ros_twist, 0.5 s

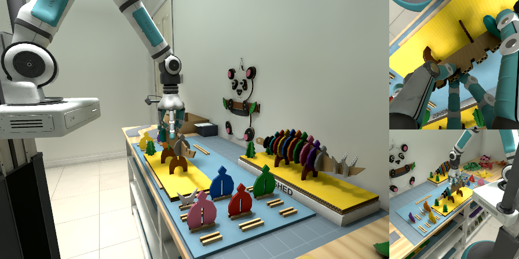R 448 160 176, 0 0 -100, 96 28 0, 2, tips 0 -9 146, 89 -29 145, 6 7 146, -5 7 147, -95 -30 143. Base. Camera 435 -670 371, 12 97 -22, 99 -13 -1

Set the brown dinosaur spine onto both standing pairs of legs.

twist: {linear: {x: -0.006, y: -0.001, z: -0.018}, angular: {x: 0.00, y: 0.00, z: 0.00}}
gripper: {position: 0.010}
thumb: {thumb_x: 0.000, thumb_y: 0.000, thumb_z: 0.000}
index: {index_x: 0.000, index_y: 0.000, index_z: 0.000}
middle: {middle_x: 0.000, middle_y: 0.000, middle_z: 0.000}
ring: {ring_x: 0.000, ring_y: 0.000, ring_z: 0.000}
little: {little_x: 0.000, little_y: 0.000, little_z: 0.000}
cmd_vel: {linear: {x: 0.000, y: 0.000}, angular: {z: 0.000}}
